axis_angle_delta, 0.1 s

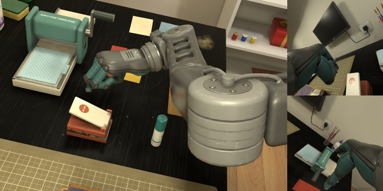R 613 -121 1041, 1 1 -100, 100 5 1, 96, tips 15 -12 123, 21 106 124, 4 106 125, -13 107 122. L 561 159 901, 47 29 -83, -72 -42 -55, 0, tips 21 -44 80, 17 -48 124, 6 -43 75, -10 -40 66. Camera 437 727 1469, 1 -72 -70, -98 -16 15

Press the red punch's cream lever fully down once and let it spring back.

right position: 0.0 0.0 0.0; rotation: 0.96 -0.27 0.03 0.1
left position: 0.4 -0.4 -2.9; rotation: 0.41 -0.85 0.34 3.8; thumb: 0.1 -0.1 0.0; index: 0.0 0.0 0.0; middle: 0.0 0.0 0.0; ring: 0.0 0.0 0.0
